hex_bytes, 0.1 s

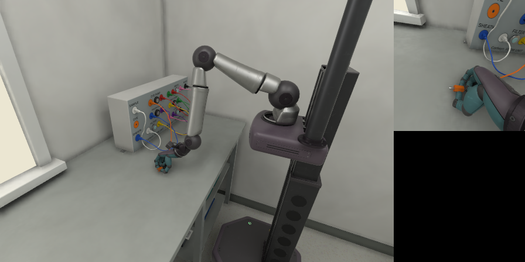R -155 620 777, -31 90 -31, -71 0 71, 3, tips 18 33 104, 19 60 106, 7 43 73, -10 40 65, -21 39 58. Base. Camera 1455, 2 45 89, 100 -4 0

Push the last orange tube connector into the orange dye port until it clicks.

800800800800800800FFF8008008007FA7F480D8008017EF8008057F1800800800800800800
